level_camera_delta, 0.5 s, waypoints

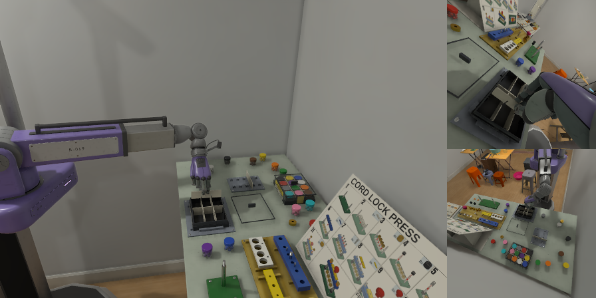R -61 650 985, 1 100 0, 18 0 -98, 0, tips 15 41 121, 23 53 121, 6 53 122, -8 29 64, -17 31 56. Base. Camera 1539, 1 43 90, 100 -1 0

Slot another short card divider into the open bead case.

R500510500499497498500t502516492i498492497m499492496r500500500l500500501
